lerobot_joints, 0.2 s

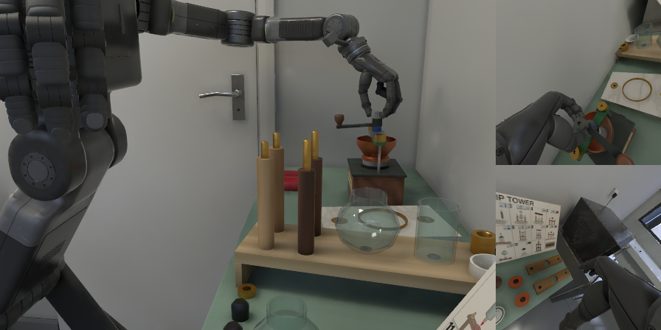R joints 118 103 -98 132 -120 105 -100, 288 -500 348, 0 0 -100, 50 -87 0, 96, tips 15 -12 123, 21 106 124, 4 106 125, -13 107 122, -28 104 102. L joints 78 52 -81 81 82 -51 2, 587 280 225, 0 0 -100, -89 46 0, 20, tips 16 -30 124, 24 -64 125, 6 -65 125, -10 -42 57, -22 -42 51. Torso joints 373. Base. Camera 440 -759 377, -15 95 -26, 99 15 -3
{"right_j1.pos": 117.7, "right_j2.pos": 102.5, "right_j3.pos": -97.9, "right_j4.pos": 131.6, "right_j5.pos": -119.8, "right_j6.pos": 104.8, "right_j7.pos": -100.5, "right_grip.pos": 100, "right_thumb_x.pos": 15.0, "right_thumb_y.pos": -12.0, "right_thumb_z.pos": 123.1, "right_index_x.pos": 21.1, "right_index_y.pos": 105.6, "right_index_z.pos": 124.2, "right_middle_x.pos": 4.0, "right_middle_y.pos": 106.3, "right_middle_z.pos": 125.3, "right_ring_x.pos": -12.5, "right_ring_y.pos": 106.7, "right_ring_z.pos": 121.6, "right_little_x.pos": -28.1, "right_little_y.pos": 104.4, "right_little_z.pos": 102.2, "left_j1.pos": 78.1, "left_j2.pos": 51.9, "left_j3.pos": -81.1, "left_j4.pos": 80.8, "left_j5.pos": 82.1, "left_j6.pos": -51.0, "left_j7.pos": 1.6, "left_grip.pos": 21, "left_thumb_x.pos": 15.9, "left_thumb_y.pos": -29.6, "left_thumb_z.pos": 123.7, "left_index_x.pos": 23.9, "left_index_y.pos": -64.2, "left_index_z.pos": 124.9, "left_middle_x.pos": 6.5, "left_middle_y.pos": -64.6, "left_middle_z.pos": 125.3, "left_ring_x.pos": -10.3, "left_ring_y.pos": -41.6, "left_ring_z.pos": 56.5, "left_little_x.pos": -21.7, "left_little_y.pos": -41.6, "left_little_z.pos": 51.3, "t1.pos": 373.0, "forward.pos": 0.0, "left.pos": 0.0, "turn_left.pos": 0.0}

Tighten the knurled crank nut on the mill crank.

{"right_j1.pos": 117.7, "right_j2.pos": 102.5, "right_j3.pos": -97.9, "right_j4.pos": 131.6, "right_j5.pos": -119.8, "right_j6.pos": 104.8, "right_j7.pos": -100.5, "right_grip.pos": 100, "right_thumb_x.pos": 14.9, "right_thumb_y.pos": -12.0, "right_thumb_z.pos": 123.1, "right_index_x.pos": 21.1, "right_index_y.pos": 105.6, "right_index_z.pos": 124.2, "right_middle_x.pos": 3.9, "right_middle_y.pos": 106.3, "right_middle_z.pos": 125.3, "right_ring_x.pos": -12.6, "right_ring_y.pos": 106.7, "right_ring_z.pos": 121.6, "right_little_x.pos": -28.2, "right_little_y.pos": 104.3, "right_little_z.pos": 102.2, "left_j1.pos": 76.2, "left_j2.pos": 48.0, "left_j3.pos": -75.5, "left_j4.pos": 68.4, "left_j5.pos": 100.9, "left_j6.pos": -58.8, "left_j7.pos": -35.6, "left_grip.pos": 5, "left_thumb_x.pos": 15.5, "left_thumb_y.pos": -47.3, "left_thumb_z.pos": 118.2, "left_index_x.pos": 22.1, "left_index_y.pos": -55.2, "left_index_z.pos": 122.7, "left_middle_x.pos": 6.0, "left_middle_y.pos": -53.0, "left_middle_z.pos": 120.6, "left_ring_x.pos": -10.5, "left_ring_y.pos": -42.9, "left_ring_z.pos": 55.6, "left_little_x.pos": -21.1, "left_little_y.pos": -40.9, "left_little_z.pos": 51.8, "t1.pos": 373.0, "forward.pos": -0.1, "left.pos": 0.0, "turn_left.pos": 0.0}
